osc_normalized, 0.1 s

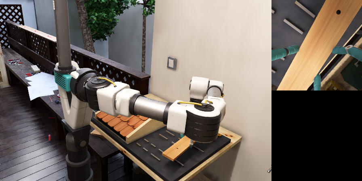R 435 -364 117, 0 -1 -100, 13 -99 1, 73, tips 0 -46 199, 35 22 199, -35 22 199. Base. Camera -375 -882 764, 60 70 -39, 77 -64 3

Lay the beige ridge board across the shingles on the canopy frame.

[0.023, 0.094, 0.077, 0.000, 0.001, 0.072, 0.34, 0.000, 0.000, 0.000, 0.000, 0.000, 0.000, 0.000, 0.000, 0.000, 0.000, 0.000, 0.000]
